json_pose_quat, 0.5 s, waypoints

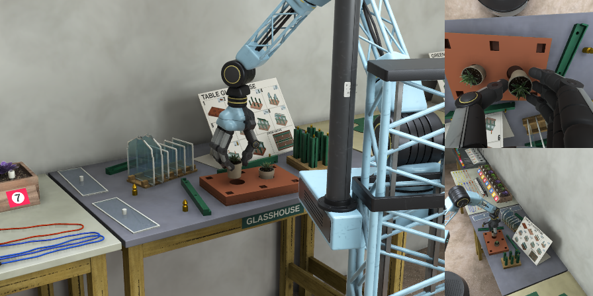R 569 334 104, -1 4 -100, -31 95 4, 45, tips 0 -32 176, 30 27 177, 0 36 178, -30 27 177. Base. Camera -1418 648 792, 94 -13 -31, -14 -99 -1
{"arm": {"position": [0.569, 0.334, 0.104], "rotation": [0.003, 0.155, -0.988, -0.020], "gripper": 0.045, "thumb": [0.000, -0.032, 0.176], "index": [0.030, 0.027, 0.177], "middle": [0.000, 0.036, 0.178], "ring": [-0.030, 0.027, 0.177]}, "base": [0.000, 0.000, 0.000]}

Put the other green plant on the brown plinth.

{"arm": {"position": [0.571, 0.327, 0.095], "rotation": [0.003, 0.154, -0.988, -0.017], "gripper": 0.030, "thumb": [0.000, -0.030, 0.176], "index": [0.030, 0.030, 0.178], "middle": [0.000, 0.029, 0.178], "ring": [-0.030, 0.030, 0.178]}}
